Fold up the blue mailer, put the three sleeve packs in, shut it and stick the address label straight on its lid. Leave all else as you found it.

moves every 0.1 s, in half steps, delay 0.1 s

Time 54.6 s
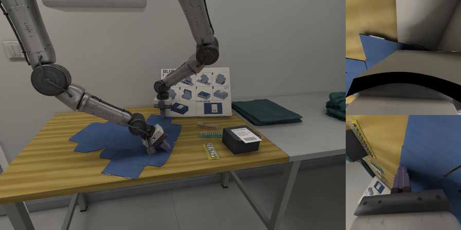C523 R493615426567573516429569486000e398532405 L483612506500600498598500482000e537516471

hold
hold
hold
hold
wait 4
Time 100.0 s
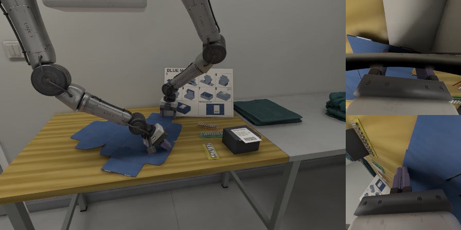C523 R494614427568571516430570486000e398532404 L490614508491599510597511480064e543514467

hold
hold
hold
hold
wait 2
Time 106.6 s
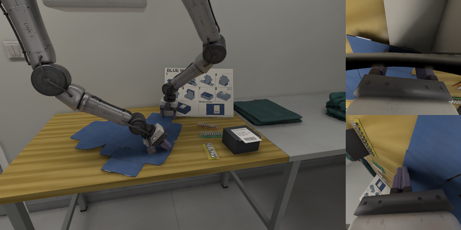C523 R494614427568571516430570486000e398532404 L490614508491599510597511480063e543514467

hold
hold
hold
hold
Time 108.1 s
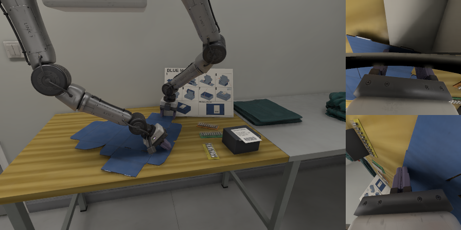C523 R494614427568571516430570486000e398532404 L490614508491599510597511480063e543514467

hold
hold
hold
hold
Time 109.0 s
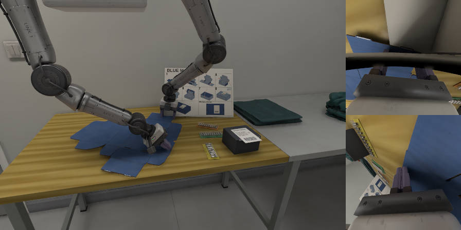C523 R494614427568571516430570486000e398532404 L490614508491599510597511480062e543514467

hold
hold
hold
hold
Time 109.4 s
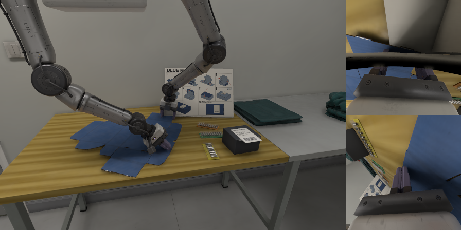C523 R494614427568571516430570486000e398532404 L490614508491599510597511480062e543514467

hold
hold
hold
hold
hold
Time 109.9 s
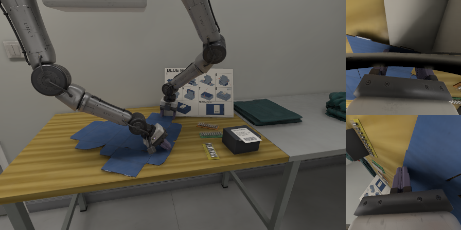C523 R494614427568571516430570486000e398532404 L490614508491599510597511480062e543514467

hold
hold
hold
hold
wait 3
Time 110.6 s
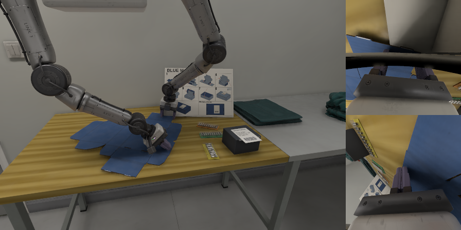C523 R494614427568571516430570486000e398532404 L490614508491599510597511480062e543514467

hold
hold
hold
hold
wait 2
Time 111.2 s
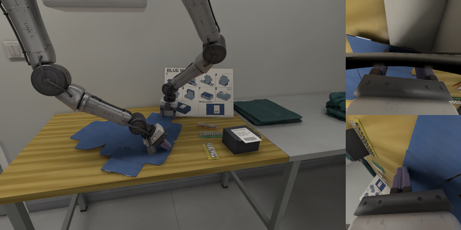C523 R494614427568571516430570486000e398532404 L490614508491599510597511480062e543514467

hold
hold
hold
hold
hold
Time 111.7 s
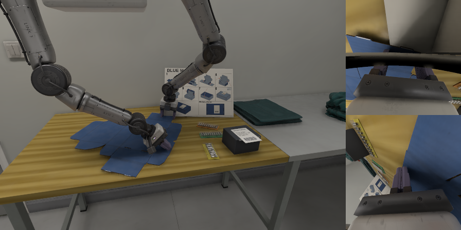C523 R494614427568571516430570486000e398532404 L490614508491599510597511480062e543514467

hold
hold
hold
hold
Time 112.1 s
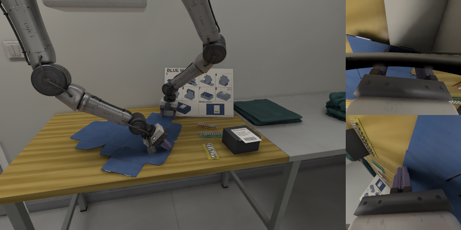C523 R494614427568571516430570486000e398532404 L490614508490599510597511480062e543514467

hold
hold
hold
hold
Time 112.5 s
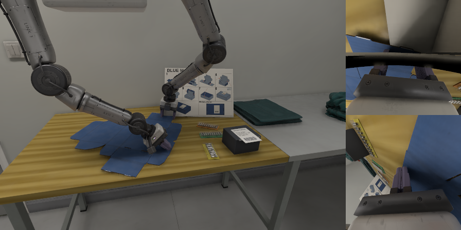C523 R494614427568571516430570486000e398532404 L490614508491599510597511480062e543514467

hold
hold
hold
hold
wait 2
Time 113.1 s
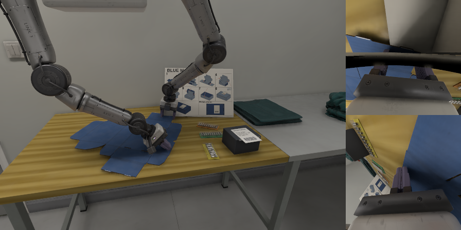C523 R494614427568571516430570486000e398532405 L490614508491599511597511480062e543514466

hold
hold
hold
hold
hold
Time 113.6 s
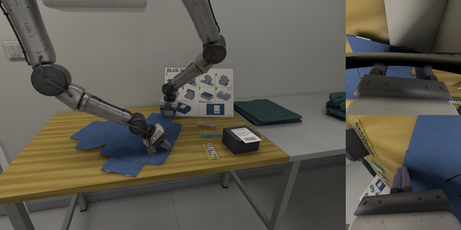C523 R494614427568571516430570486000e398532404 L490614508491599510597511480061e543514467

hold
hold
hold
hold
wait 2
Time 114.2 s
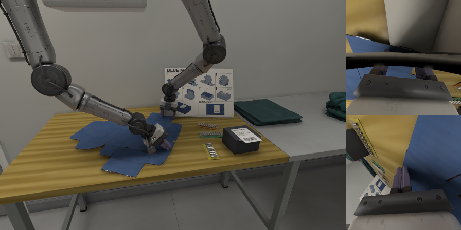C523 R494614427568571516430570486000e398532404 L490614508491599510597511480061e543514467

hold
hold
hold
hold
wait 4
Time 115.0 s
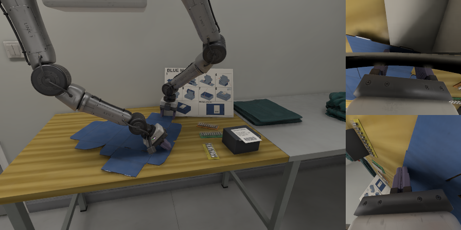C523 R494614427568571516430570486000e398532404 L490614508491599510597511480061e543514467

hold
hold
hold
hold
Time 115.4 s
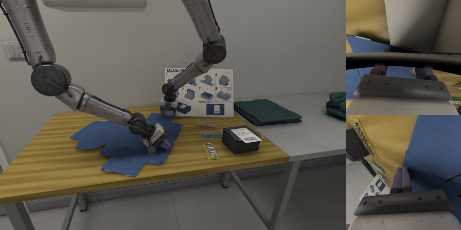C523 R494614427568571516430570486000e398532404 L490614508490599510597511480061e543514467

hold
hold
hold
hold
hold
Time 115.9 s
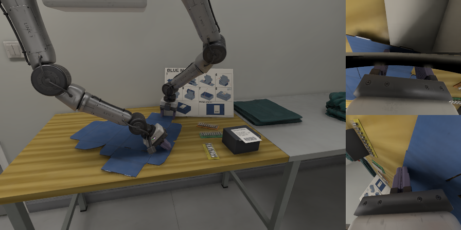C523 R494614427568571516430570486000e398532404 L490614508490599510597511480061e543514466

hold
hold
hold
hold
hold
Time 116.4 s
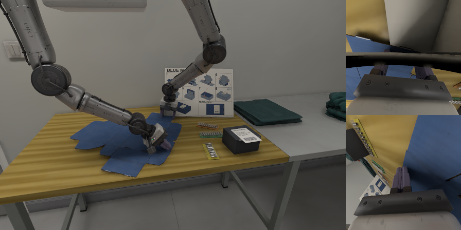C523 R494614427568571516430570486000e398532404 L490614508491599510597511480061e543514466

hold
hold
hold
hold
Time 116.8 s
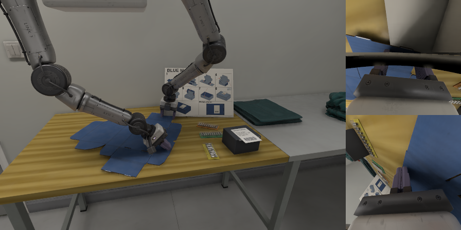C523 R494614427568571516430570486000e398532404 L490614508490599510597512480061e543514467

hold
hold
hold
hold
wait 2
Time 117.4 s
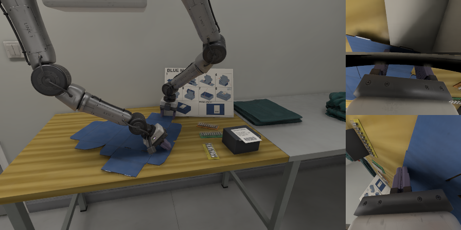C523 R494614427568571516430570486000e398532404 L490614508491599510597511480061e543514467

hold
hold
hold
hold
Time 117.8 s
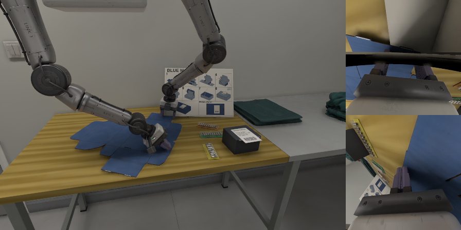C523 R494614427568571516430570486000e398532404 L490614508491599510597511480061e543514467

hold
hold
hold
hold
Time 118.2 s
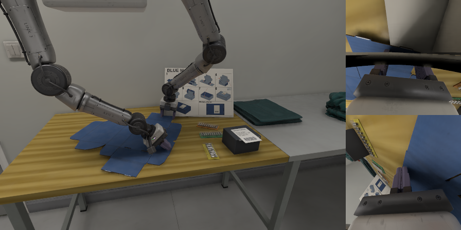C523 R494614427568571516430570486000e398532404 L490614508491599510597511480061e543514467

hold
hold
hold
hold
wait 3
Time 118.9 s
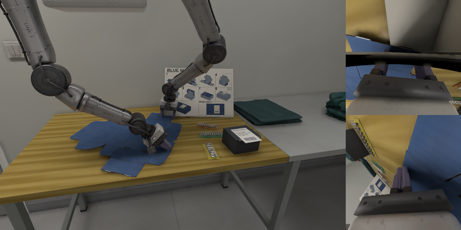C523 R494614427568571516430570486000e398532404 L490614508491599510597511480060e543514466

hold
hold
hold
hold
hold
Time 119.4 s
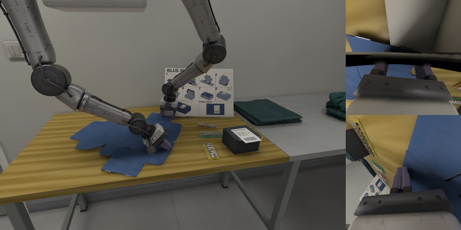C523 R494614427568571516430570486000e398532404 L490614508491599510597511480060e543514467

hold
hold
hold
hold
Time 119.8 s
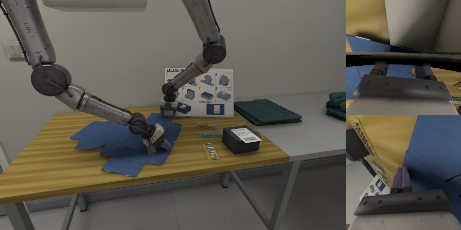C523 R494614427568571516430570486000e398532404 L490614508491599510597511480060e543514467

hold
hold
hold
hold
hold
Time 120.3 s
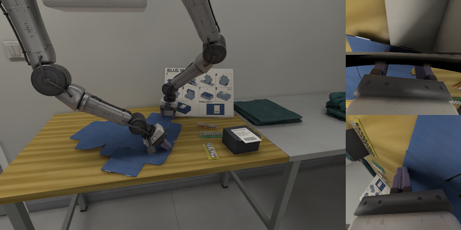C523 R494614427568571516430570486000e398532405 L490614508491599510597511480060e543514467

hold
hold
hold
hold
hold
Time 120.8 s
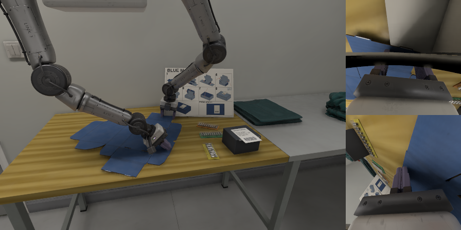C523 R494614427568571516430570486000e398532404 L490614508490599511597512480060e543514467

hold
hold
hold
hold
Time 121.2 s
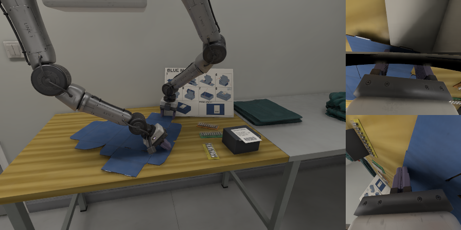C523 R494614427568571516430570486000e398532404 L490614508491599511597511480060e543514466

hold
hold
hold
hold
hold
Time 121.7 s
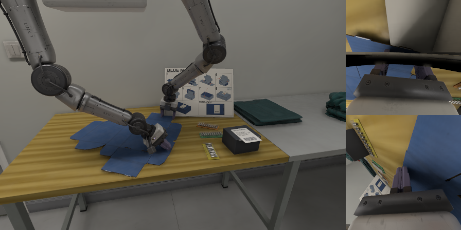C523 R494614427568571516430570486000e398532404 L490614508490599510597511480060e543514467

hold
hold
hold
hold
hold
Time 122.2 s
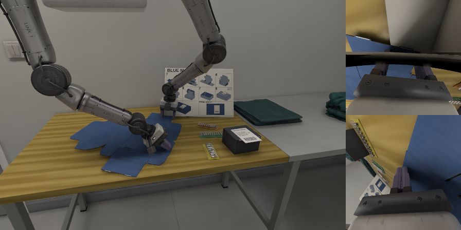C523 R494614427568571516430570486000e398532404 L490614508490599510597512480060e543514467

hold
hold
hold
hold
hold
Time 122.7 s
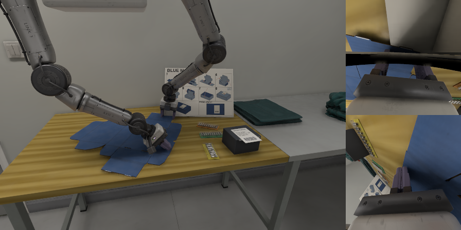C523 R494614427568571516430570486000e398532405 L490614508491599510597511480060e543514467

hold
hold
hold
hold
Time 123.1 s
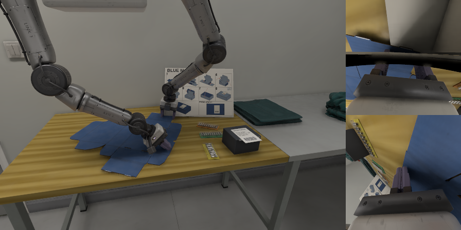C523 R494614427568571516430570486000e398532404 L490614508490599510597511480060e543514467

hold
hold
hold
hold
hold
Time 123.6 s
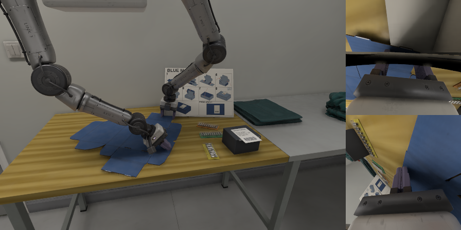C523 R494614427568571516430570486000e398532404 L490614508490599510597511480059e543514467

hold
hold
hold
hold
hold
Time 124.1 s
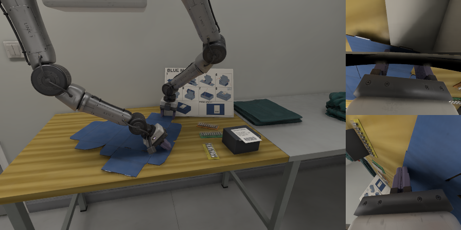C523 R494614427568571516430570486000e398532404 L490614508490599510597512480059e543514467

hold
hold
hold
hold
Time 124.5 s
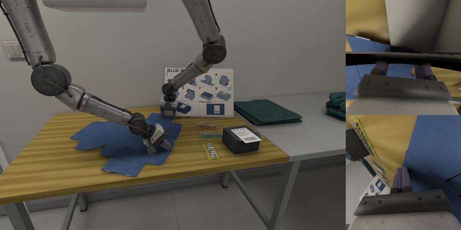C523 R494614427568571516430570486000e398532404 L490614508490599510597511480059e543514467

hold
hold
hold
hold
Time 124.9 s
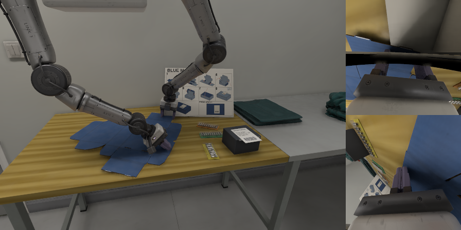C523 R494614427568571516430570486000e398532404 L490614508490599510597512480059e543514467

hold
hold
hold
hold
hold
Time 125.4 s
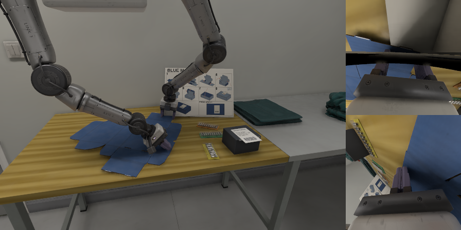C523 R494614427568571516430570486000e398532404 L490614508490599511597512480059e543514466

hold
hold
hold
hold
hold
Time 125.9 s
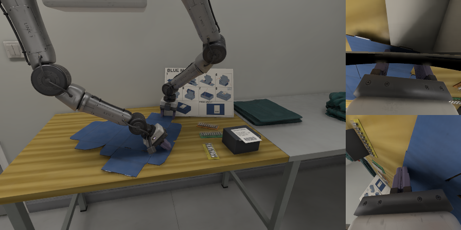C523 R494614427568571516430570486000e398532404 L490614508490599510597512480059e543514467

hold
hold
hold
hold
hold
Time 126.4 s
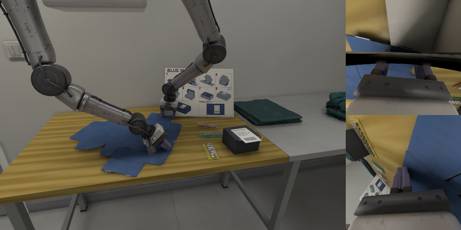C523 R494614427568571516430570486000e398532404 L490614508491599510597511480059e543514467

hold
hold
hold
hold
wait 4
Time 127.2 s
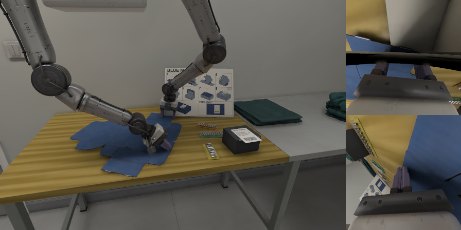C523 R494614427568571516430570486000e398532404 L490614508490599510597512480059e543514467

hold
hold
hold
hold
hold
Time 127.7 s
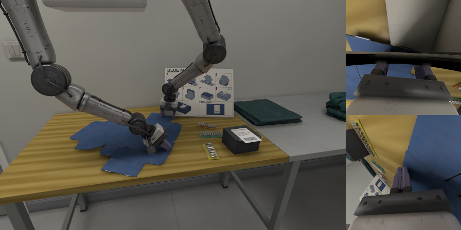C523 R494614427568571516430570486000e398532405 L490614508490599510597512480059e543514467

hold
hold
hold
hold
hold
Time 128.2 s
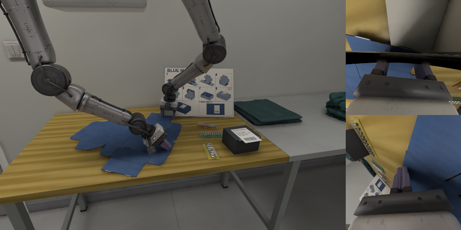C523 R494614427568571516430570486000e398532404 L490614508490599510597512480059e543514467

hold
hold
hold
hold
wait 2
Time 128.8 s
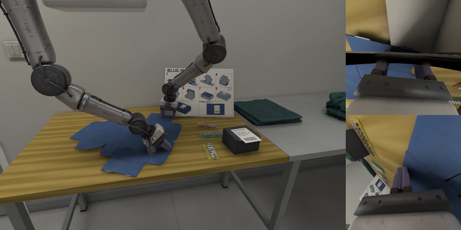C523 R494614427568571516430570486000e398532404 L490614508490599510597512480058e543514467

hold
hold
hold
hold
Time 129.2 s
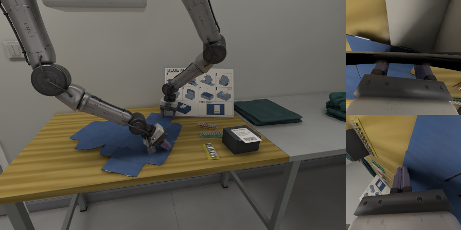C523 R494614427568571516430570486000e398532405 L490614508490599511597512480058e543514467

hold
hold
hold
hold
hold
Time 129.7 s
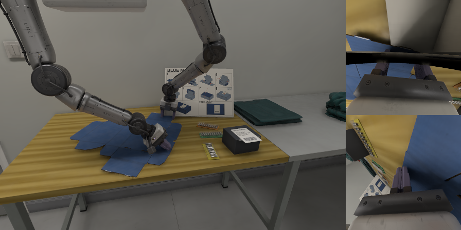C523 R494614427568571516430570486000e398532405 L490614508490599510597512480058e543514467

hold
hold
hold
hold
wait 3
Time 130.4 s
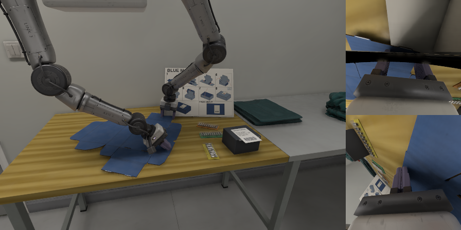C523 R494614427568571516430570486000e398532404 L490614508491599510597511480058e543514467

hold
hold
hold
hold
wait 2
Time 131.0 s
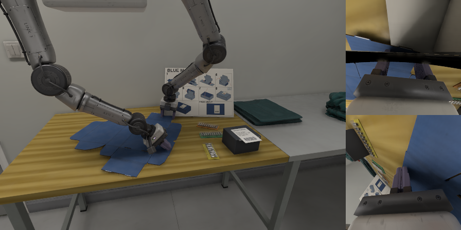C523 R494614427568571516430570486000e398532405 L490614508490599511597512480058e543514467

hold
hold
hold
hold
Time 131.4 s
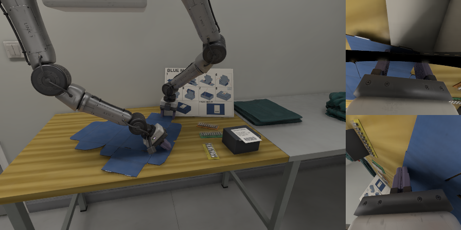C523 R494614427568571516430570486000e398532404 L490614508490599510597512480058e543514467

hold
hold
hold
hold
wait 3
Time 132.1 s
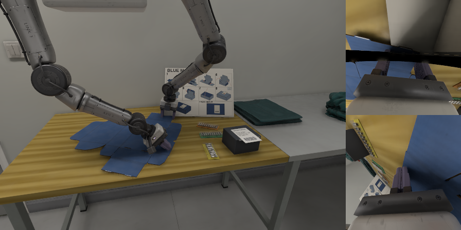C523 R494614427568571516430570486000e398532404 L490614508490599510597512480058e543514467

hold
hold
hold
hold
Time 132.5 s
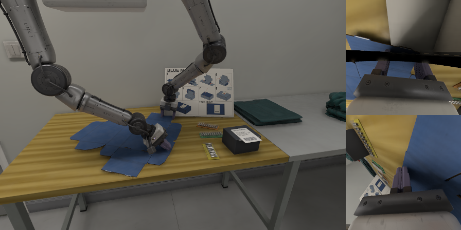C523 R494614427568571516430570486000e398532404 L490614508490599511597512480058e543514467

hold
hold
hold
hold
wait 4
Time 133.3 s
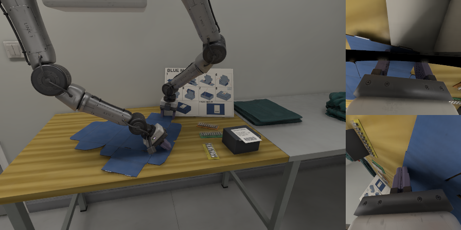C523 R494614427568571516430570486000e398532404 L490614508490599510597512480058e543514467

hold
hold
hold
hold
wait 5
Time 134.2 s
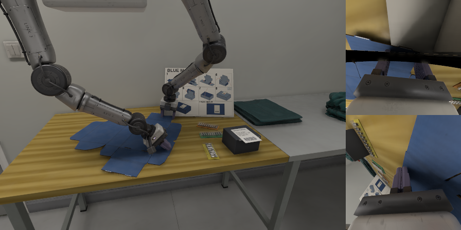C523 R494614427568571516430570486000e398532405 L490614508490599510597512480057e543514467

hold
hold
hold
hold
hold
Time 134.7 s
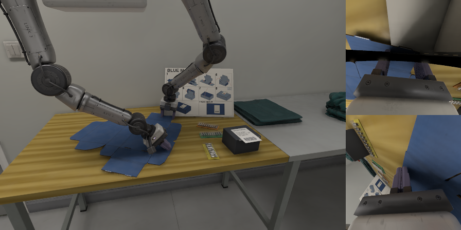C523 R494614427568571516430570486000e398532404 L490614508490599510597512480057e543514467

hold
hold
hold
hold
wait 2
